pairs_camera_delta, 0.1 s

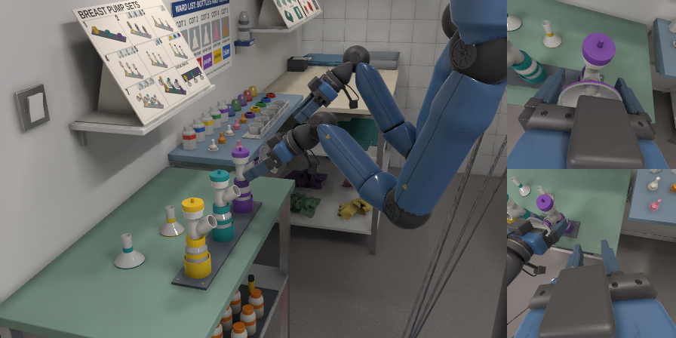R 133 -153 1465, -69 68 25, -5 -39 92, 36. L 3 -3 1374, -76 47 45, 28 -38 88, 94. Base. Camera 1485, -2 -92 -39

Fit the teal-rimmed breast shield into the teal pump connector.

R: position x=+0 y=+0 z=+0 | L: position x=+1 y=-6 z=-3 | base forward=+0 left=+0 turn_left=+0.0
